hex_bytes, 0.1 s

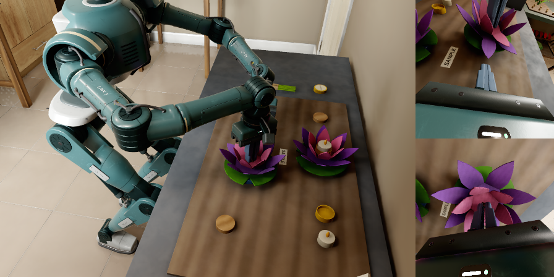R 115 658 697, -2 100 1, -88 -1 -47, 5. L 141 687 827, -17 50 -85, -98 0 20, 0. Base. Camera 1472, 0 65 76, 100 1 0

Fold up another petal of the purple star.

8008008008037FE811FFF81E801855800800800FFF800800800
